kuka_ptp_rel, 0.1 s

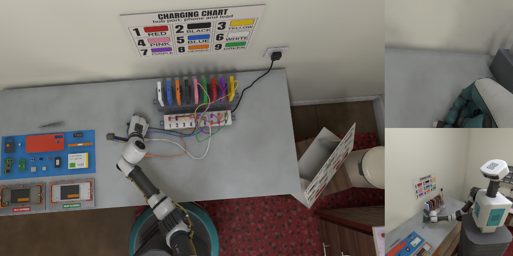R joints 17 6 69 -22 -49 82, 570 -338 828, 40 20 -90, 45 -89 0, 0, tips 17 37 106, 19 54 108, 6 44 74, -10 41 66, -21 39 59. Torso joints 430. Base. Camera 206 -383 2091, 13 -11 -99, -69 -72 -1

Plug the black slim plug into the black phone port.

PTP_REL {A1 0.25, A2 0.04, A3 -0.70, A4 -0.08, A5 0.42, A6 0.16}
